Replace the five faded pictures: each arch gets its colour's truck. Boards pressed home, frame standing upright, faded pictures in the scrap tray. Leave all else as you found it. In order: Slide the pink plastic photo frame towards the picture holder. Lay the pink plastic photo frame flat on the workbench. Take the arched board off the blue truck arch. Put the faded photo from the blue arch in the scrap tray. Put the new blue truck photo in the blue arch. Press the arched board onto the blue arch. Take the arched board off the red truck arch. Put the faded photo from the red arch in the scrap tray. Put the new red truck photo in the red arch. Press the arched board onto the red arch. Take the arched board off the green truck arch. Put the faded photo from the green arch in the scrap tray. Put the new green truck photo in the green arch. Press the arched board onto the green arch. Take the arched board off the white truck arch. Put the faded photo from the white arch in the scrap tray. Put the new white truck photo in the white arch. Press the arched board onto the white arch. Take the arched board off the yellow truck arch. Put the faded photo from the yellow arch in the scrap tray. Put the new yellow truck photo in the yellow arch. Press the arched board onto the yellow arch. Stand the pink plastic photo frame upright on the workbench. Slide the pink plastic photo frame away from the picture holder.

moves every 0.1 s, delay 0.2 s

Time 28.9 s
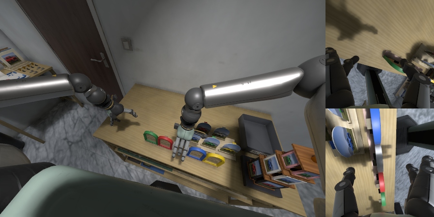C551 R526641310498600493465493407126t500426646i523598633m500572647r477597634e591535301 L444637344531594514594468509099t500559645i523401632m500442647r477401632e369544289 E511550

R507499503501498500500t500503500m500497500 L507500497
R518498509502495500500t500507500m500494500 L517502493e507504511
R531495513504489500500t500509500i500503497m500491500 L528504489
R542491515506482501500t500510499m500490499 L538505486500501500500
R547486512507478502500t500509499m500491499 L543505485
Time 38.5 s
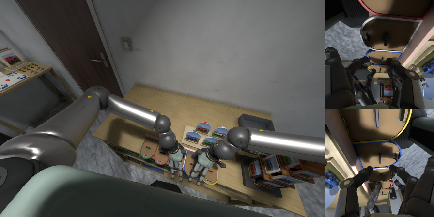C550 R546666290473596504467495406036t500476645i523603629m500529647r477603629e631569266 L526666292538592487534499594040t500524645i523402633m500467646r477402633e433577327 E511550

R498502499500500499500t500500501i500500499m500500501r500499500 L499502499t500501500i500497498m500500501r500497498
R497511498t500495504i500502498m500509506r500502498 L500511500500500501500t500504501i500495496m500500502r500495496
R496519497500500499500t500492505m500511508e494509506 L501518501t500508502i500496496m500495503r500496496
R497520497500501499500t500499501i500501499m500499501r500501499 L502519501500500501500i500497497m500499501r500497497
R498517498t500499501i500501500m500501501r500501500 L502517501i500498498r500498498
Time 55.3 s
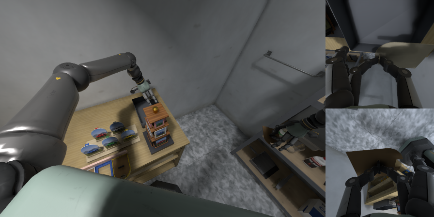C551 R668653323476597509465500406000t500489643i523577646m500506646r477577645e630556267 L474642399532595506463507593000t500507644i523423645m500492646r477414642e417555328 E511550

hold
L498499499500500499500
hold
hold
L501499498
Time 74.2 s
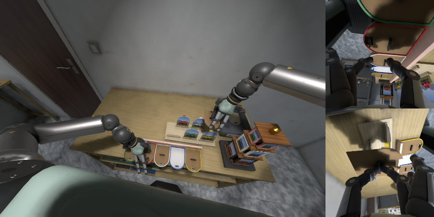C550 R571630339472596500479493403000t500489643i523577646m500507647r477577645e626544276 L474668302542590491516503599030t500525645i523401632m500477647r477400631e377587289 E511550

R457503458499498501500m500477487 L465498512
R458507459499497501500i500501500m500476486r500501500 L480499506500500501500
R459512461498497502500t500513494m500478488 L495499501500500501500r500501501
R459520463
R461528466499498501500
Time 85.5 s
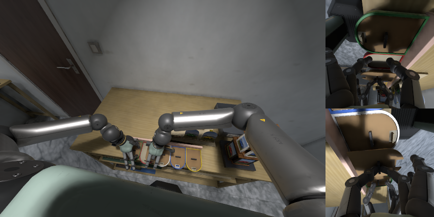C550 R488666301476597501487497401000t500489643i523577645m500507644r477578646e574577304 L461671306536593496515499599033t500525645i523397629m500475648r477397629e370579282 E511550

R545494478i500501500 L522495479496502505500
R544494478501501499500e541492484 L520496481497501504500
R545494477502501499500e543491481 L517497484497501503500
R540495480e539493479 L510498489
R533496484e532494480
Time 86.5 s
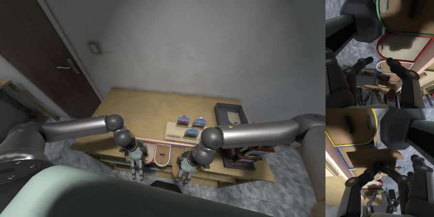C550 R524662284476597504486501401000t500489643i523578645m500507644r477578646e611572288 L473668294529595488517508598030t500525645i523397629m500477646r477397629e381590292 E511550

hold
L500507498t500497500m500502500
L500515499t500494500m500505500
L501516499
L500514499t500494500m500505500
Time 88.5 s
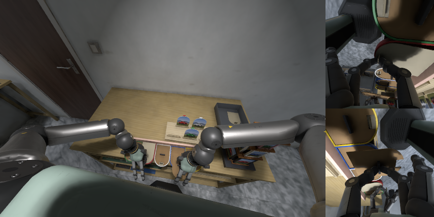C550 R524662284477597504486501401000t500489643i523578645m500507644r477578646e611572288 L473675294529595488516508598000t500505643i523404635m500490644r477403634e381592290 E511550

L501484499i500507504
L500490499i500506504
Li500507504
hold
hold
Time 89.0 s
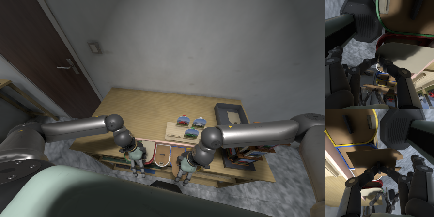C550 R524662284476597504486501401000t500489643i523578645m500507644r477578646e611572288 L473668294529595488516508598000t500505643i523413640m500490645r477413642e381590292 E511550

L501489502i500504502
L501480508
L503481526500497500500i500504501e505484517
L506486546499494500500e509482523
L507488555498492500500e512482525
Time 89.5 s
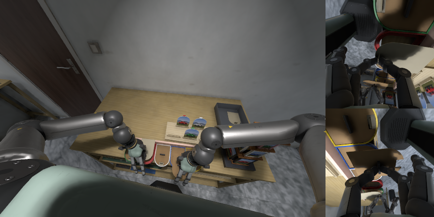C550 R524662284477597504486501401000t500489643i523578645m500507644r477578646e611572288 L473663297529595488516508598000t500505643i523420644m500490645r477414642e381588293 E511550

L507488557497490500500e514486523
L506488555498490500500e515485522
R500499498 L506488554499491500500e517486522
L506488556499491500500e519487522
L507488555498490499500e522485523
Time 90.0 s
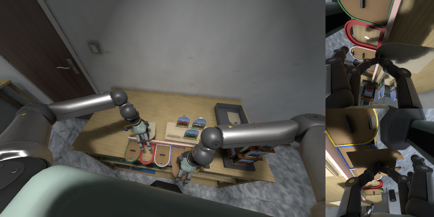C551 R524662284477597504485501401000t500489643i523578645m500507644r477578646e611572288 L476657327531594489499512599000t500505643i523422645m500491645r477414642e387579305 E511550

L507488555498490499500e524480524
L506488555499491500500e527482523
L507488555499491500500e531484523
L507489554498490500500e535482523
L506488554498490500500
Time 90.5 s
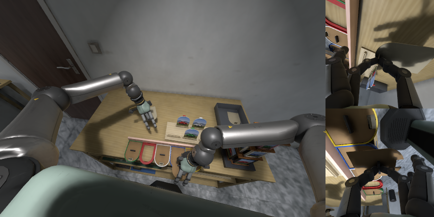C551 R524662284477597504486501401000t500489643i523578645m500507644r477578646e611572288 L480651359534594491482516597000t500505643i523422645m500491645r477414642e399570317 E511550

L506487555499490500500
L506490550499491500500e550486519
L506492547499492500500e558482517
L505492541500494500500e563483513
L503493532e563491507
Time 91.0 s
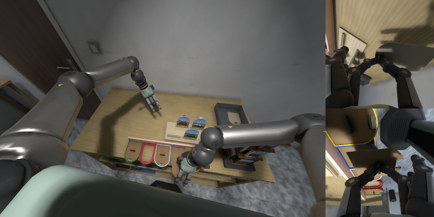C551 R524662284477597504486501401000t500489643i523578645m500507644r477578646e611572288 L483645388536593493466520592000t500505643i523422645m500491645r477414642e420562328 E511550

L501494524e562501501
L501494514
L501494505
hold
hold
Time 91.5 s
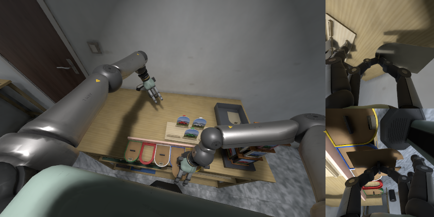C551 R523662284476597504486501401000t500489643i523578645m500507644r477578646e610572287 L484642402536593494463520591000t500505643i523422645m500491645r477414642e449557331 E511550

hold
hold
L500499495
L499499494
hold
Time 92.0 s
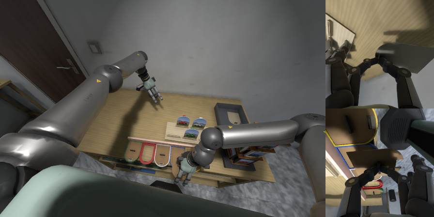C551 R524662284476597504486501401000t500489643i523578645m500507644r477578646e611572288 L484642403536593494462520591000t500505643i523422645m500491645r477414642e450557331 E511550

hold
hold
hold
B500499499
B501496491
B503491479
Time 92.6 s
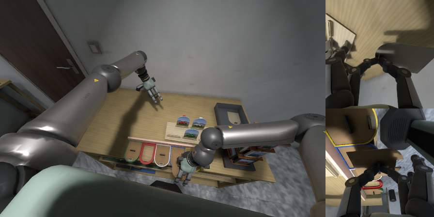C551 R524662284476597504486501401000t500489643i523578645m500507644r477578646e611572288 L484642402536593494462520591000t500505643i523422645m500491645r477414642e449557331 E511550

B505484465
B507478453
B508473442
B508470436
B508468431
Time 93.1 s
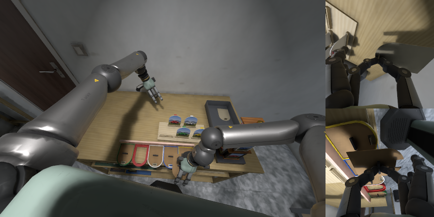C551 R525662284477597504485501401000t500489643i523578645m500507644r477578646e613572287 L485642402537593494463520591000t500505643i523422645m500491645r477413642e451557331 E511550

B508466425
B508466424
B508468429
B509468431
B508473440
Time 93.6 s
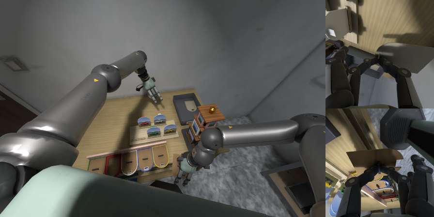C551 R523662283476597504486500401000t500489643i523578645m500507644r477578646e611572287 L484642402536593494462520590000t500505643i523422645m500491645r477413642e448557331 E511550

B506477448
B505482459
B504487472
B502493485
hold
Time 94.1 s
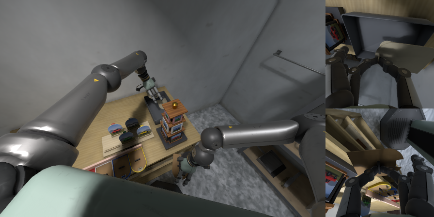C551 R523662283476597504486500401000t500489643i523578645m500507644r477578646e610572287 L483642402535593494462520591000t500505643i523422645m500491645r477413641e447557331 E511550

hold
hold
hold
hold
hold
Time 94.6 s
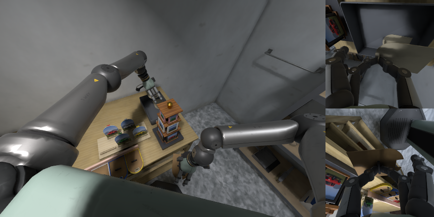C551 R524662284477597504486501401000t500489643i523578645m500507644r477578646e611572288 L484642402536593494462520590000t500505643i523422645m500491645r477413641e449557331 E511550

hold
hold
hold
L503523495501499501500
L506544493501498503500
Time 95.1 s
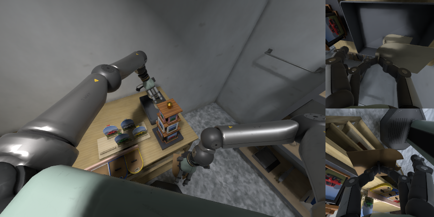C551 R524662284476597504486501401000t500489643i523578645m500507644r477578646e611572288 L484642402536593494462520591000t500505643i523422645m500491645r477413641e449557331 E511550

L505536493
hold
hold
hold
hold
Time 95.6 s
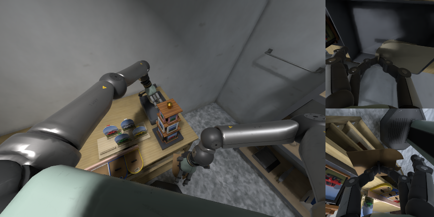C551 R524662284476597504486500401000t500489643i523578645m500507644r477578646e611572287 L485655401534594496460518590000t500505643i523422644m500491645r477413641e452565330 E511550

hold
Lt500483490i500500501m500524487r500498499
hold
hold
L500507496
L500518497
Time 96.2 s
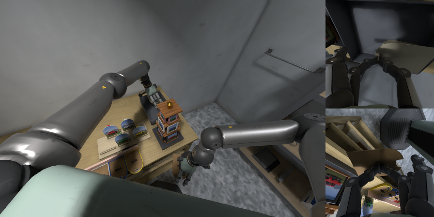C551 R524662284476597504486500401000t500489643i523578645m500507644r477578646e611572288 L485655401534594496460518590000t500505643i523422645m500490645r477412641e452565330 E511550

L500528497
L499532498501499500500
L500532498
L499526498
L500518497
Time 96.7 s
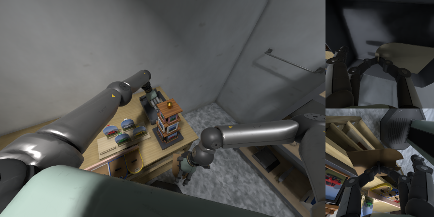C551 R524662284476597504486501401000t500489643i523578645m500507644r477578646e611572288 L486668401534594496460518590000t500505643i523422645m500490645r477411640e456573328 E511550

L499511497
L499505497
hold
hold
hold
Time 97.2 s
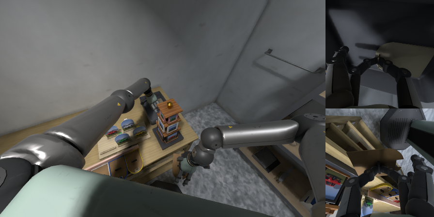C551 R524662284476597504486501401000t500489643i523578645m500507644r477578646e611572288 L486676401534594496460518590000t500505643i523422645m500490645r477411640e457581325 E511550

L499500497t500487493m500519491e498500500
L499501497t500496498m500507498e496500501
Lt500501500m500500501e498501500
Lm500500499
Lt500502500m500501499
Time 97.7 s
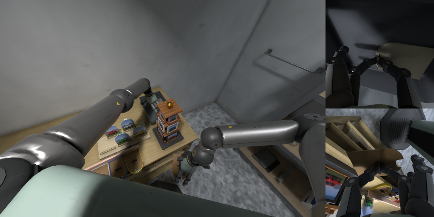C550 R524662284476597504486501401000t500489643i523578645m500507644r477578646e611572288 L486676401534594496460518590000t500505642i523422645m500489645r477411640e456580326 E511550

Lt500502500m500500499
Lt500504500m500499499
L499497497t500512502i500492496m500493500r500496497
L499488497t500520502i500486492m500487500r500493495
L499476497t500523502i500486492m500489501r500490492e489475510
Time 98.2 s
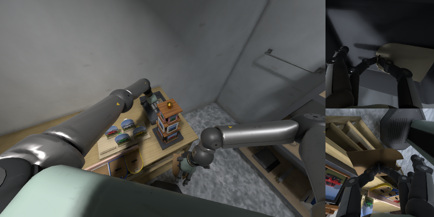C551 R524662284476597504485501401000t500489643i523578645m500507644r477578646e611572288 L486677401534594496460518590003t500507642i523422645m500487645r477411640e456580325 E511550

L499463497t500515501i500487491m500494501e481464513
L496458494t500505501i500487491m500499501r500493494e471460511
L486462488499496497500t500499501i500490492m500501501r500492493e450464507
L476470481500492494500e429477500
L470475478501490491500t500498500i500497497r500496496
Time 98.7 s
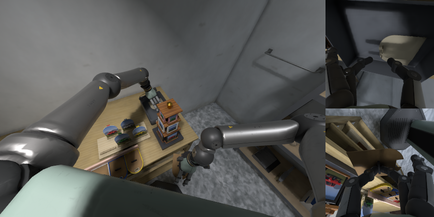C551 R523662284476597504486500401000t500489643i523578645m500507644r477578646e611572287 L485661400534594497459518590034t500527645i523402633m500476646r477403634e446565330 E511550

L466480476501487488500r500498498
L464485475501484486500i500499499r500498498
L460487472501481484500
L456487469501478482500
L453488467499478480500
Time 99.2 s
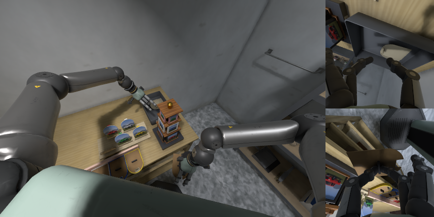C551 R524662284476597504486500401000t500489643i523578645m500507644r477578646e611572288 L468650389552585510442526577031t500525645i523398629m500477647r477400631e403559321 E511550

L450489465496478478500r500497497
L449490465493480476500
L451492466490483475500
L449494466486488474500
L450495467483493473500
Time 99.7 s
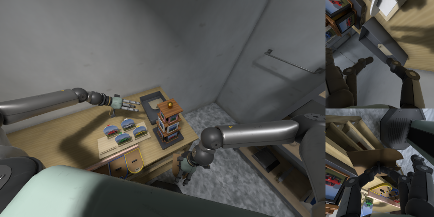C550 R524662284477597504486501401000t500489643i523578645m500507644r477578646e612572288 L442643372572562531432556548030t500525645i523398629m500477647r477400631e369562289 E511550

L452498469482498474500
L455501471481503476500
L457502473481507478500
L462505475483509482500
L468510477485510486500
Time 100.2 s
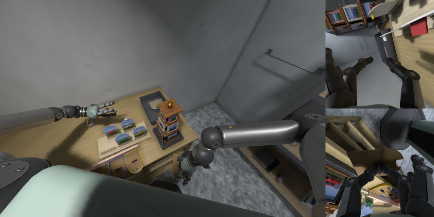C550 R524662284477597504486501401000t500489643i523578645m500507644r477578646e612572288 L417641356592532521464591518030t500525645i523398629m500477647r477400631e362562275 E511550

L471512478486510488500
L475517480491507492500
L481521484496503496500
L491515491
hold
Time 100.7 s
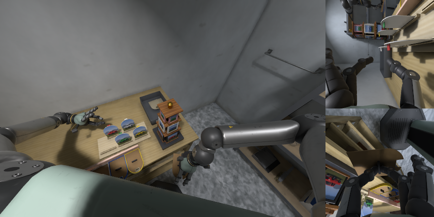C550 R524662284477597504486501401000t500489643i523578645m500507644r477578646e612572288 L400647345599515501485599500030t500525645i523398629m500477647r477400631e369579280 E511550

hold
hold
hold
hold
L501499499
L502499501
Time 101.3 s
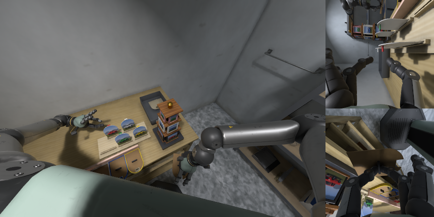C550 R524662284477597504486501401000t500489643i523578645m500507644r477578646e612572288 L398650344599514501486599500030t500525645i523398629m500477647r477400631e371583281 E511550

hold
hold
hold
L510501496t500497500m500504500r500498498
L519504493500499500500t500495500m500505500
L522506491m500505500
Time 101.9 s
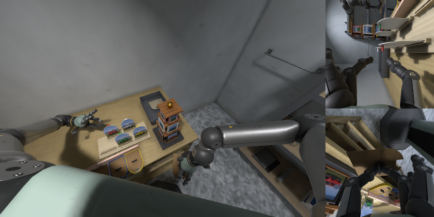C550 R524662284477597504486501401000t500489643i523578645m500507644r477578646e612572288 L398650344599514501486599500030t500525645i523398629m500477647r477400631e371583282 E511550

L519505491500499500500t500495500m500505500r500497497
L516503494t500495500m500505500
L512501498t500495500m500505500
L507500499t500495500m500505500
Lt500495500m500505500
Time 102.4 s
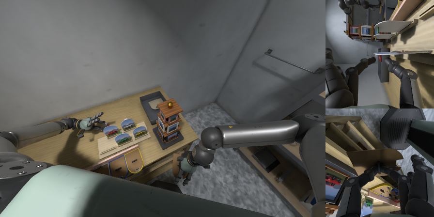C550 R524662284477597504486501401000t500489643i523578645m500507644r477578646e612572288 L408653341599514502486599499018t500519645i523398629m500484647r477401632e369581278 E511550

Lt500495500m500505500
Lt500495500m500505500
Lt500495500m500505500
Rt500511495m500482491 Lt500495500m500505500
Lt500499500m500502499
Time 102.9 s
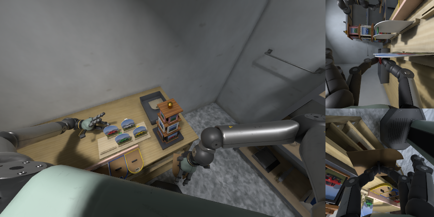C550 R524662284477597504486501401000t500489643i523578645m500507644r477578646e612572288 L410653341599514502486599500005t500513645i523398629m500491647r477401632e369581278 E511550

Lt500497498i500501501m500507496r500497498
Lt500494497i500504503m500511494r500501500
L501498499t500492496i500506505m500513494r500504503
L501495499i500506505r500506505
L500492499i500506505r500506505
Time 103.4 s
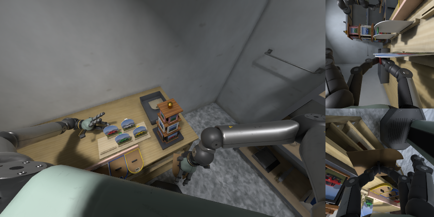C550 R524662284477597504486501401000t500489643i523578645m500507645r477578646e612572288 L410653341599514502486599500000t500510645i523399630m500493646r477400632e369581278 E511550

L500488499i500506505r500507505
L501485499i500507504r500507505
L501482499i500507504r500506504
L501482499i500507504r500506503
L501489498i500507504r500503502
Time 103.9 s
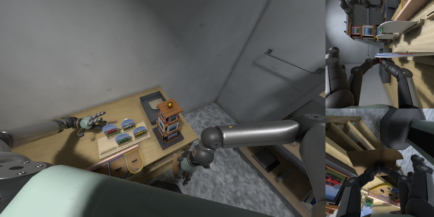C550 R524662284477597504486501401000t500489643i523578645m500507645r477578646e612572288 L410649341599514502486599499000t500510644i523408637m500494646r477409639e367577277 E511550

Lr500503502
Li500506503r500504502
L500499499i500505503r500502501
hold
Li500504502r500501500
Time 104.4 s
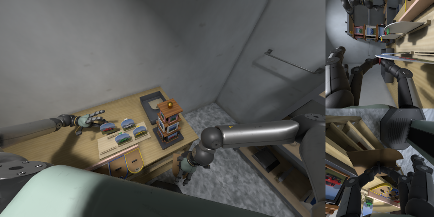C550 R524662284477597504486501401000t500489643i523578645m500507645r477578646e612572288 L410644341599514502486599500000t500510644i523417642m500494646r477415642e365574276 E511550

B499502503
B496508512
Lr500503501 B491516525
Lr500504502 B487524539
B482531551
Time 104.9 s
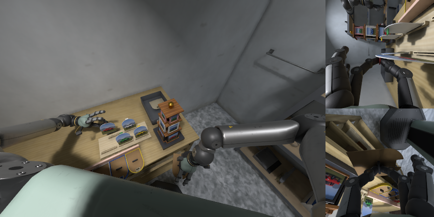C551 R523662284476597504485500401000t500489643i523578645m500507645r477578646e610572287 L409644341599514502486599499000t500510644i523422645m500494646r477418643e364574275 E511550

B478537560
B475541567
B474543572
B473544575
B473543574
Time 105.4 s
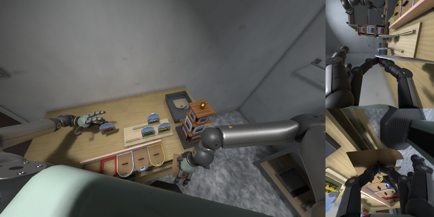C551 R524662284477597504486500401000t500489643i523578645m500507645r477578646e612572287 L409644341599514502486599499000t500510644i523422645m500494646r477422645e365574275 E511550

B474543572
B476539566
B480534557
B483529549
B488522536
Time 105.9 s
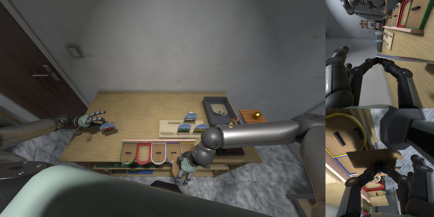C550 R525662284477597504486501401000t500489643i523578645m500507645r477578646e613572288 L410645341599514502486599500000t500510644i523422645m500494646r477422645e366574275 E511550

B492514523
B497506510
hold
hold
hold
